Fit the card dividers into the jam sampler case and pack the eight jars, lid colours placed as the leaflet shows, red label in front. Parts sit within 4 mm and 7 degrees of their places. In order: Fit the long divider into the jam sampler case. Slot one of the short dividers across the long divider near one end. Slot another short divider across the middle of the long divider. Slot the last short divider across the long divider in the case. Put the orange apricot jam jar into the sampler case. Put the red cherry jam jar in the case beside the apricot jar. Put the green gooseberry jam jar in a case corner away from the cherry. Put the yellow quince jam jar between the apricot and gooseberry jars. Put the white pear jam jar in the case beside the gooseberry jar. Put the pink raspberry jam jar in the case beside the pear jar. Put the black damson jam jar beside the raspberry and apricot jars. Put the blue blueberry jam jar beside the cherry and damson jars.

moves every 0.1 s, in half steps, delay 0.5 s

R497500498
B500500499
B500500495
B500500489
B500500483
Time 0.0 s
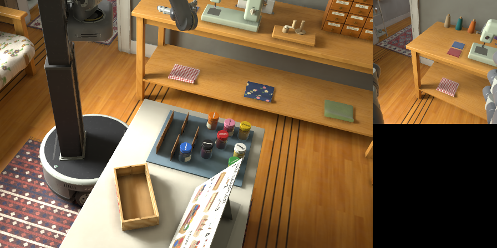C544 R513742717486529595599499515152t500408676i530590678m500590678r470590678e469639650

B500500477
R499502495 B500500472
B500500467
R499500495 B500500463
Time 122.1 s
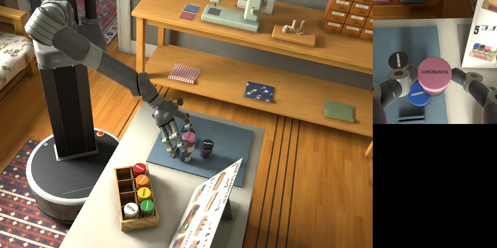C544 R525781524570565472462500407044t500465675i530594677m500532678r470594677e400673532

R427502427500506500500e444496508
R427504427500506500500e445496509
R427504427500508500500e449498511
R428504430500508500500e452500510
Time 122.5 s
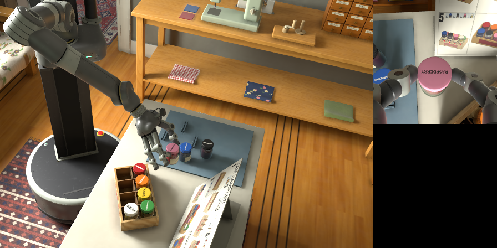C544 R509781508568566468457500410044t500465675i530594677m500532678r470594677e385673531

R430502431500506500500e456498511
R433502433500506500500
R446504446499506502500
R462502463
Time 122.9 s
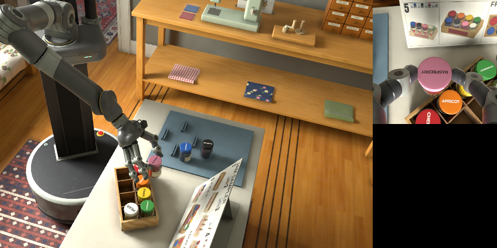C544 R493782491567566465453500412044t500465675i530594677m500532678r470594677e372673532

R483500482500502500500
R493500496
hold
hold
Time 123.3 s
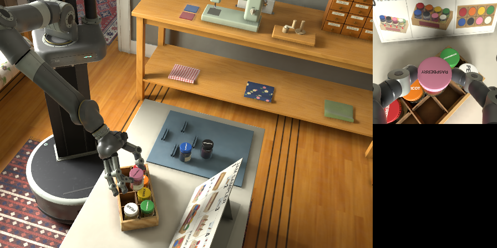C544 R478782476565566461449500414044t500465675i530594677m500532678r470594677e364674534

R502524501498502499500
R501546498
R501554498
R500550500
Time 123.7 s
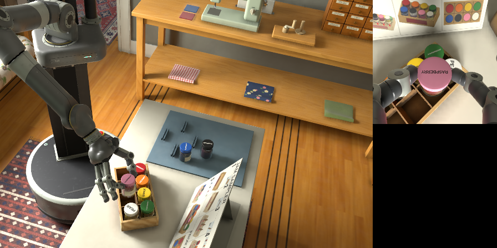C544 R474783472564566461448500415044t500465675i530594677m500532678r470594677e363674534

R499554502
R497560501
R497556501
R499546502
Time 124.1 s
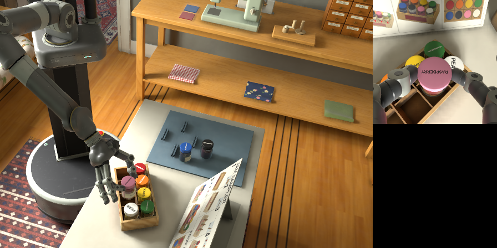C544 R475789472564565460447500415044t500465675i530594677m500532678r470594677e362682531

R499526502
hold
hold
R500502500
